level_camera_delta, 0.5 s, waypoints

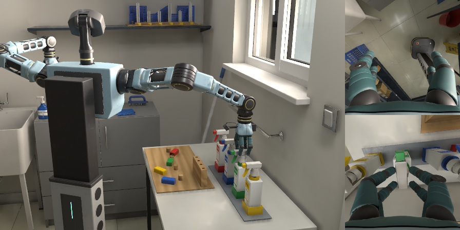R 308 614 1529, 0 100 0, -8 0 100, 26, tips 18 -21 130, 19 21 130, -19 23 131, -19 -20 131. L -688 404 2080, 0 100 0, 95 0 -31, 112, tips 19 66 131, 19 -66 131, -19 -66 131, -19 66 131. Base. Camera 840, 0 28 96, 100 0 0

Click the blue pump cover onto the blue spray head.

R497477501500497500509t501494500i500506501m500504501r500493500
